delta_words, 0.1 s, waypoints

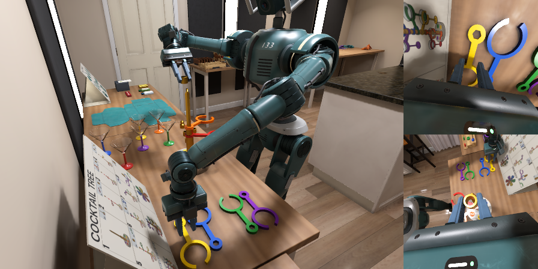R -71 195 847, 32 70 -64, -90 0 -44, 27. L -55 522 445, 0 100 0, 90 1 44, 28. Base. Camera 566, -1 46 89, 100 2 0

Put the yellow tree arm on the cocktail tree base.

R right 6 down 1 near 13 tipaway 0 close 25 L down 12 tipaway 0 B500500500
